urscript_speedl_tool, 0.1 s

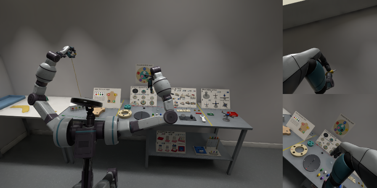R 104 486 1345, 0 100 0, -9 0 100, 119, tips 21 -13 152, 30 130 154, 6 130 155. L -720 150 1509, 37 45 81, 4 86 -50, 0, tips 25 -44 133, 27 -69 136, 9 -56 79. Base. Camera 949, 0 38 93, 100 -1 0

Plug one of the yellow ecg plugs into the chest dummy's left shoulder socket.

speedl(in_tool([0.000, 0.000, 0.000, 0.00, 0.00, 0.00]), a=5) # right
rq_move(0) # right
set_thumb([0.000, 0.000, 0.000]) # right
set_index([0.000, 0.000, 0.000]) # right
set_middle([0.000, 0.000, 0.000]) # right
speedl(in_tool([0.000, 0.000, 0.000, 0.00, 0.00, 0.00]), a=5) # left
rq_move(255) # left
set_thumb([0.000, 0.000, 0.000]) # left
set_index([0.000, 0.000, 0.000]) # left
set_middle([0.000, 0.000, 0.000]) # left
set_base([0.014, 0.125, 0.03])
